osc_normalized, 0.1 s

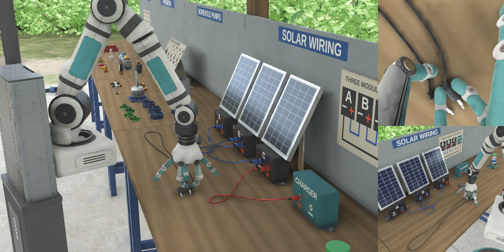R 378 -191 22, 3 6 -100, -37 -93 -7, 28, tips 0 -21 145, 105 -34 136, 15 18 145, -13 17 145, -104 -34 136. Base. Camera -403 -1512 719, 49 82 -31, 85 -52 -3

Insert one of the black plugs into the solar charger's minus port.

[-0.002, -0.001, 0.076, 0.000, 0.000, 0.000, 0.68, 0.000, 0.000, 0.000, 0.010, 0.001, -0.003, 0.000, 0.000, 0.000, 0.003, -0.010, 0.001, 0.003, 0.001, 0.008, 0.000, 0.000, 0.000]
